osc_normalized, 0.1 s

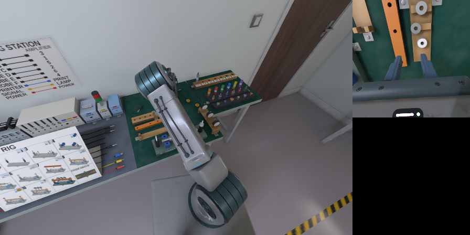R 638 86 79, -1 0 -100, 97 22 -1, 38. Base. Head -9 52. Camera -1 139 771, 61 -9 -78, -15 -99 0

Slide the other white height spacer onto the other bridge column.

[0.028, 0.026, -0.059, 0.000, 0.000, 0.000, 0.31, 0.000, 0.000, 0.000, 0.000, 0.000]
